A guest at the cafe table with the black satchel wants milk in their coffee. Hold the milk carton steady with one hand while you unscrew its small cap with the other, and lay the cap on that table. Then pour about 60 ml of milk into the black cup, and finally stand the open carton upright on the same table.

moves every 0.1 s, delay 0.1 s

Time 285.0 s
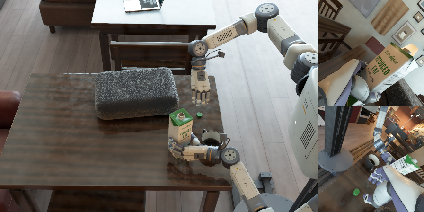C548 R548776509500600500515500401037t515521624i521573625m504573625r487574621l472576609e612706561 L521781459449517584586500551061t515492625i521416625m504416625r487416622l472417609e599783358

R500499500 L500484500e492496498
L500481500
L500482500
L501486500
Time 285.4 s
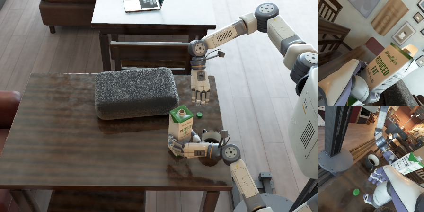C548 R547776509500600500515500401037t515521624i521573625m504573625r487574621l472576609e612706561 L521775459449517584586500552061t514492624i521417625m504416625r487416622l472417609e597782357

L501491500500501500500
hold
hold
hold
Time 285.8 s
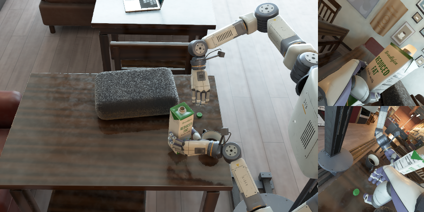C548 R547776509500600500515500401037t515521624i521573625m504573625r487574621l472576609e612706561 L521773459450517585586500551061t514492624i521417625m504416625r487416622l472417609e596782357

L503500495497499503500
L507500489494497506500
L511500483491496509500
L513500478489496512500e508501482
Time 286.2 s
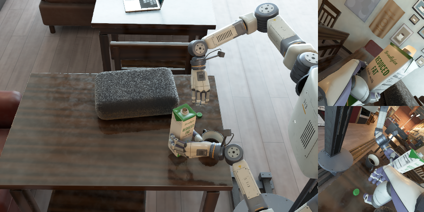C548 R547776509500600500515500401037t515521624i521573625m504573625r487574621l472576609e612706561 L522773456447519582584508553061t514492624i521417625m504416625r487416622l472417609e597782355

L513501476488495513500e508500479
L514502476487495513500e509500480
R500500500 L515502477487495513500e510499480
L514501476488495513500e509498480
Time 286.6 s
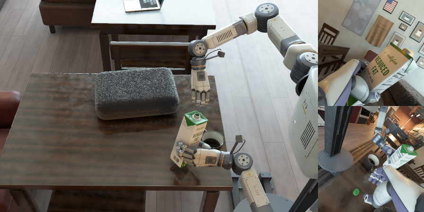C548 R547776509500600500515500401037t515521624i521573625m504573625r487574621l472576609e612706561 L528774446437524574577533555061t514492624i521417625m504416625r487416622l472417609e601782347

L514501476488496513500
L513502478487496513500
L508502487487497512500
L503503495487499511500
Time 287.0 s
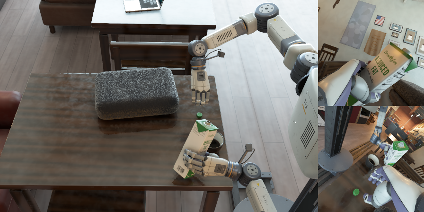C548 R547776509500600500515500401037t515521624i521573625m504573625r487574621l472576609e612706561 L533775437429524566567554552061t515492624i521417625m504416625r487416622l472417609e605781339

L500504500487500511500
L499506501488500511500
L500506501488500511500
L501506500487500511500
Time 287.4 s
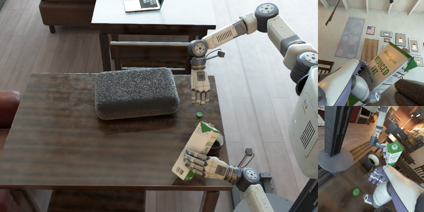C548 R547776509500600500515500401037t515521624i521573625m504573625r487574621l472576609e612706561 L533778435424524560554575539061t515493625i521417625m504416625r487417622l472418609e604780337

L501504500487500511500
L500502500487500511500t499474496m501506499r501503500l501502500e491494495
L499497499487500511500
L498494497487500511500
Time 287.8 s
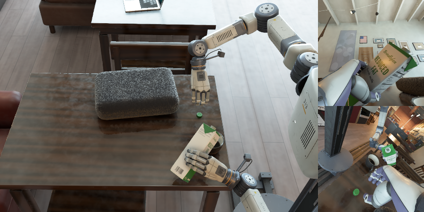C548 R547776509500600500515500401037t515521624i521573625m504573625r487574621l472576609e612706561 L533779435420523556541588523061t516493624i520417625m504417625r487417622l473418609e602779335

L498493496487500511500
L498494497488500510500
L499496498493500506500
hold
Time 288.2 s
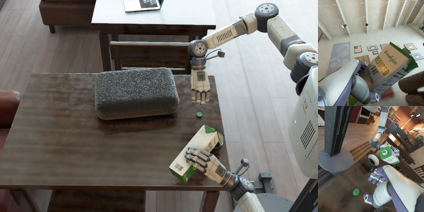C548 R547776509500600500515500401037t515521624i521573625m504573625r487574621l472576609e612706561 L532777434417520552527596506061t515494624i521418625m504417625r488418622l473419609e598776332

hold
Lt499473497i501511499m500504499l499502500
hold
L500499500498500502500
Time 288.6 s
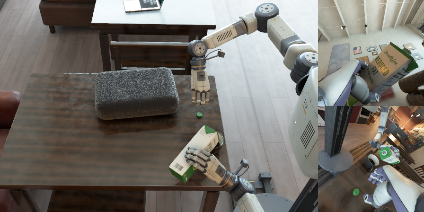C548 R547776509500600500515500401037t515521624i521573625m504573625r487574621l472576609e612706561 L532777434417520551527596505061t515494624i521418625m504417625r488417622l473419609e598775331

L500499500495500504500
L500499499494500505500i500511499m500504500l500501500
L500499499495500505500t502471496i499514498m500507499r500503500l500503500
L500499500495500504500
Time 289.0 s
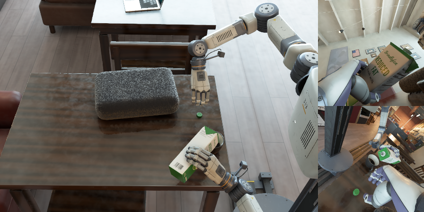C548 R547776509500600500515500401037t515521624i521573625m504573625r487574621l472576609e612706561 L532777433416519550521598499061t515494624i521418625m504417625r488417622l473419609e598774331

L500498500495500504500
L501496500495500505500
L501496500495500504500
L501497500497500502500
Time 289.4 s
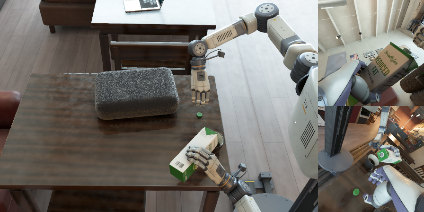C548 R547776509500600500515500401037t515521624i521573625m504573625r487574621l472576609e612706561 L532776434414517549515599491061t516494624i521419625m504418625r488418622l473420609e596773330

hold
hold
hold
hold
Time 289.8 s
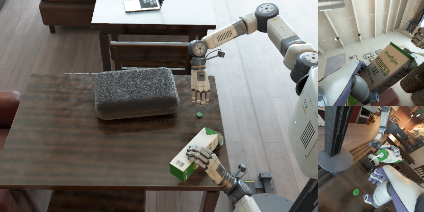C548 R547776509500600500515500401037t515521624i521573625m504573625r487574621l472576609e612706561 L532776434414517548514598489061t516494624i521419625m504418625r488418622l473420609e596773329

hold
hold
hold
hold
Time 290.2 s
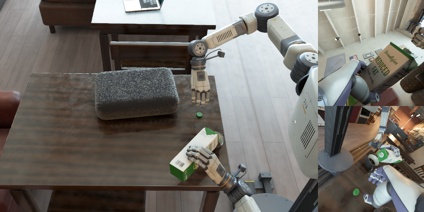C548 R547776509500600500515500401037t515521624i521573625m504573625r487574621l472576609e612706561 L532776433414517548514598489061t516494624i521419625m504418625r488418622l473420609e596773329

hold
hold
hold
hold
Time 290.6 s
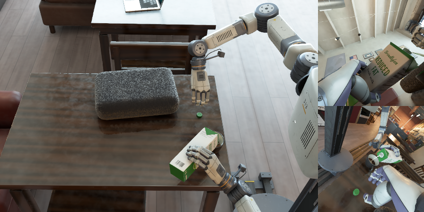C548 R547776509500600500515500401037t515521624i521573625m504573625r487574621l472576609e612706561 L532776433414517548514598489061t516494624i521419625m504418625r488418622l473420609e596773329

hold
hold
L500498500
L500497500499500501500
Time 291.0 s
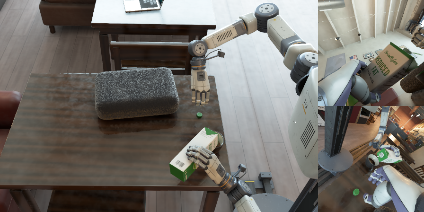C548 R547776509500600500515500401037t515521624i521573625m504573625r487574621l472576609e612706561 L532776433414517548514598489061t516494624i521419625m504418625r488418622l473420609e596773329

hold
hold
hold
hold
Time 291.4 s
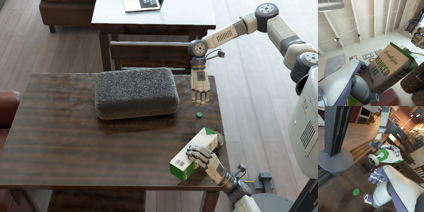C548 R547776509500600500515500401037t515521624i521573625m504573625r487574621l472576609e612706561 L532775434414517548513598488061t516494624i521419625m504418625r488418622l473420609e596773329

hold
hold
hold
hold
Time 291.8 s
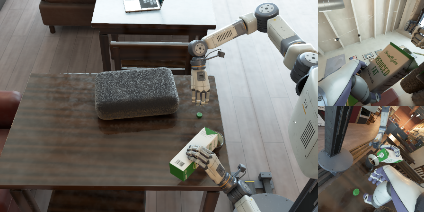C548 R547776509500600500515500401037t515521624i521573625m504573625r487574621l472576609e612706561 L532775433414517548513598488061t516494624i521419625m504418625r488418622l473420609e596773329

hold
hold
L501498500
L501498500499500500500
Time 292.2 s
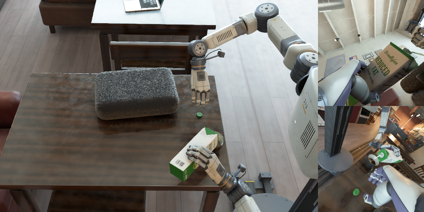C548 R547776509500600500515500401037t515521624i521573625m504573625r487574621l472576609e612706561 L532775433414517548513598488061t516494624i521419625m504418625r488418622l473420609e596773329

hold
L500498500
hold
hold
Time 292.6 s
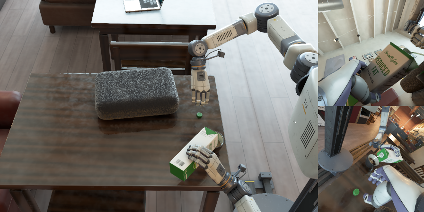C548 R547776509500600500515500401037t515521624i521573625m504573625r487574621l472576609e612706561 L532775434414517548513598487061t516494624i521419625m504418625r488418622l473420609e596773329

hold
hold
hold
hold
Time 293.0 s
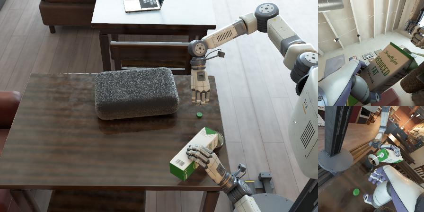C548 R547776509500600500515500401037t515521624i521573625m504573625r487574621l472576609e612706561 L532775434414517548513598487061t516494624i521419625m504418625r488418622l473420609e596773329

hold
hold
hold
hold
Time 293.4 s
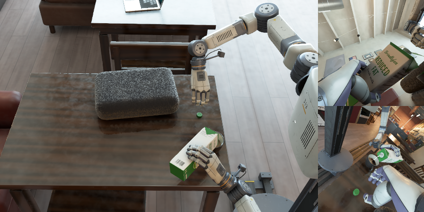C548 R547776509500600500515500401037t515521624i521573625m504573625r487574621l472576609e612706561 L532775434414517548513598487061t516494624i521419625m504418625r488418622l473420609e596773329

hold
hold
hold
hold
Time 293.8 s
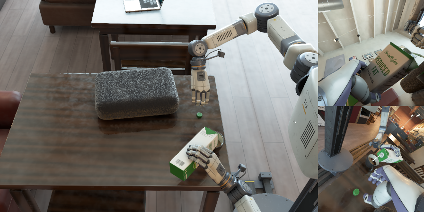C548 R547776509500600500515500401037t515521624i521573625m504573625r487574621l472576609e612706561 L532775434414517548513598487061t516494624i521419625m504418625r488418622l473420609e596773329

L501499500500500501500
hold
hold
hold
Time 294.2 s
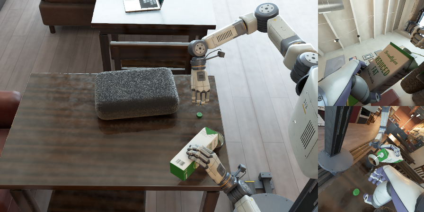C548 R547776509500600500515500401037t515521624i521573625m504573625r487574621l472576609e612706561 L532775434414516548512598487061t516494624i521419625m504418625r488418622l473420609e596773329

hold
hold
hold
L500499500501500499500
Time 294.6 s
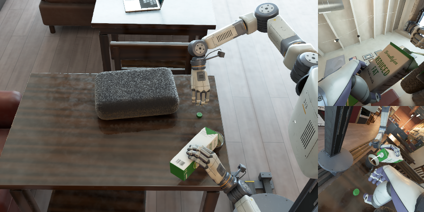C548 R547776509500600500515500401037t515521624i521573625m504573625r487574621l472576609e612706561 L532775434414516548512598487061t516494624i521419625m504418625r488418622l473420609e596773329

L500502499505500495500
L500505499510500491500
L500505500513500489500
L501502501513500489500
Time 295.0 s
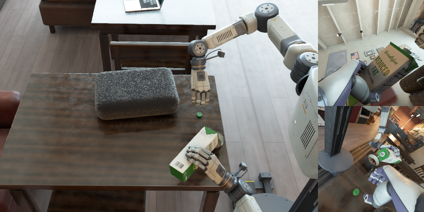C548 R547776509500600500515500401037t515521624i521573625m504573625r487574621l472576609e612706561 L532777433415519550520598497061t516494624i521419625m504418625r488418622l473420609e597774330

L502501502513500489500
L503503502512500490500t501470496r500503500l500502501
L502502501507500494500
L501500501
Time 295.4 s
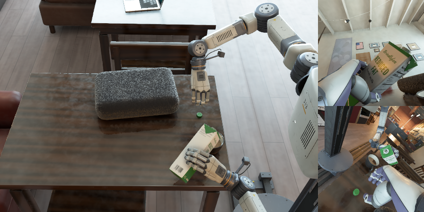C548 R547776509500600500515500401037t515521624i521573625m504573625r487574621l472576609e612706561 L533778434419522554535593515061t517494624i520418625m504418625r488419622l472421609e600777333

hold
Lm500507499r500504499l500500499
hold
hold
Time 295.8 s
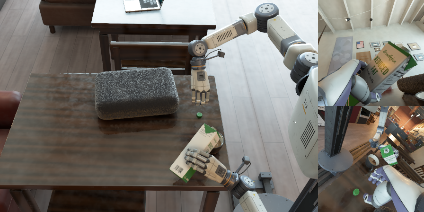C548 R547776509500600500515500401037t515521624i521573625m504573625r487574621l472576609e612706561 L533778435419522554535592515061t517494624i520418625m504419625r487420622l472421609e600777333

Ll500502500
hold
hold
hold
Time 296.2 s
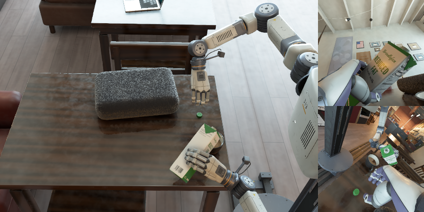C548 R547776509500600500515500401037t515521624i521573625m504573625r487574621l472576609e612706561 L533778435419522554535592515061t518494624i520418625m503419625r487420621l472422609e600777333

hold
hold
hold
hold
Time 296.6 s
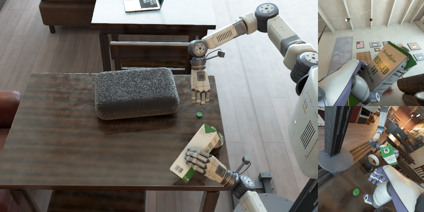C548 R547776509500600500515500401037t515521624i521573625m504573625r487574621l472576609e612706561 L533778435419522554535592515061t518494624i520418625m503419625r487420621l472422609e600777333

hold
hold
hold
hold
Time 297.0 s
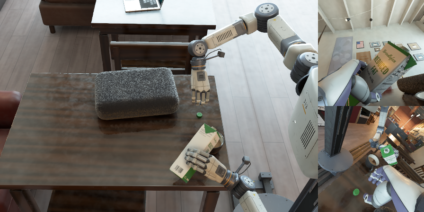C548 R547776509500600500515500401037t515521624i521573625m504573625r487574621l472576609e612706561 L533778435419522554535592515061t518494624i520418625m503419625r487420621l472422609e600777333

hold
hold
hold
hold
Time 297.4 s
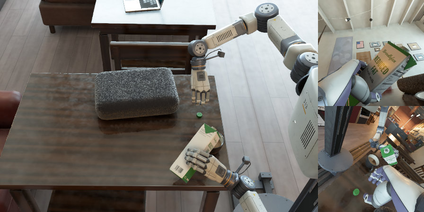C548 R547776509500600500515500401037t515521624i521573625m504573625r487574621l472576609e612706561 L533778435419522554535592515061t518494624i520418625m503419625r487420621l472422609e600777333

hold
hold
hold
hold
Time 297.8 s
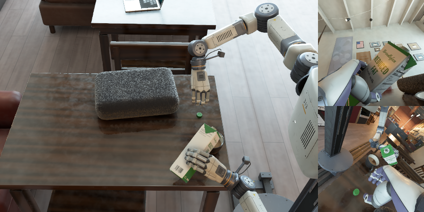C548 R547776509500600500515500401037t515521624i521573625m504573625r487574621l472576609e612706561 L533778435419522554535592515061t518494624i520418625m503419625r487420621l472422609e600777333

hold
hold
hold
hold
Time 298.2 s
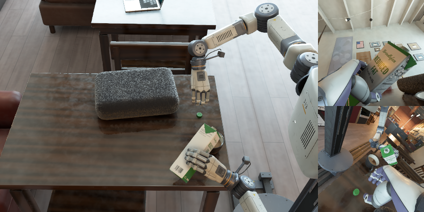C548 R547776509500600500515500401037t515521624i521573625m504573625r487574621l472576609e612706561 L533778435419522554535592515061t518494624i520418625m503419625r487420621l472422609e600777333

hold
hold
hold
hold
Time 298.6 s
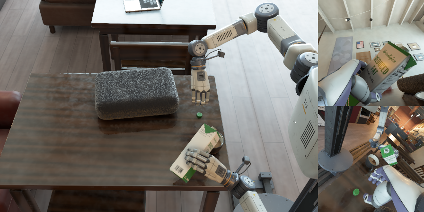C548 R547776509500600500515500401037t515521624i521573625m504573625r487574621l472576609e612706561 L533778435419522554535592515061t518494624i520418625m503419625r487420621l472422609e600777333

hold
hold
hold
hold
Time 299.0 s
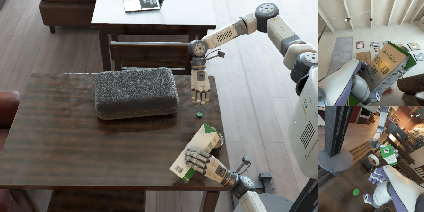C548 R547776509500600500515500401037t515521624i521573625m504573625r487574621l472576609e612706561 L533778435419522554535592515061t518494624i520418625m503419625r487420621l472422609e600777333

hold
hold
hold
hold
